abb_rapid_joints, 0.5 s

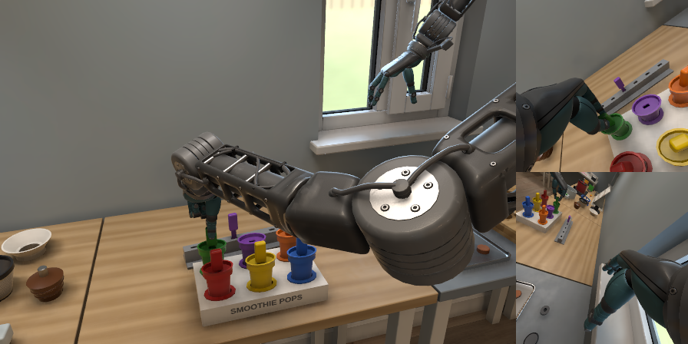R joints 2 139 -39 138 37 4 70, 355 -379 293, 0 0 -100, 91 42 0, 96, tips 15 -12 123, 21 106 124, 4 106 125, -13 107 122. L joints 46 41 -52 76 75 -55 -30, 626 226 144, 0 0 -100, -65 76 0, 1, tips 15 -34 125, 16 -56 126, 6 -44 64, -10 -42 57. Torso joints 523. Base. Camera 235 801 568, 40 -83 -40, -91 -42 -4
T_ROB_R: MoveAbsJ [2.3,138.5,-38.5,138.4,36.6,3.9,70.0], vmax, fine, tool0;
T_ROB_R: g_MoveTo 96.0;
T_ROB_R: Set_thumb [14.9,-12.0,123.1];
T_ROB_R: Set_index [21.1,105.7,124.2];
T_ROB_R: Set_middle [4.0,106.3,125.3];
T_ROB_R: Set_ring [-12.5,106.7,121.6];
T_ROB_L: MoveAbsJ [45.9,40.6,-51.6,76.4,75.4,-54.9,-29.8], vmax, fine, tool0;
T_ROB_L: g_MoveTo 1.1;
T_ROB_L: Set_thumb [14.8,-34.1,124.5];
T_ROB_L: Set_index [15.9,-56.3,126.1];
T_ROB_L: Set_middle [6.3,-44.1,64.5];
T_ROB_L: Set_ring [-9.9,-42.4,56.8];
Set_torso [522.8];
Set_base [0.0,0.0,0.0];

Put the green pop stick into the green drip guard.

T_ROB_L: MoveAbsJ [45.6,40.4,-51.6,76.0,75.3,-54.4,-30.2], vmax, fine, tool0;
T_ROB_L: g_MoveTo 0.0;
T_ROB_L: Set_thumb [15.9,-44.3,121.8];
T_ROB_L: Set_index [18.0,-46.2,122.9];
T_ROB_L: Set_middle [6.3,-45.1,63.5];
T_ROB_L: Set_ring [-9.9,-42.4,56.7];
Set_base [0.1,0.0,0.0];
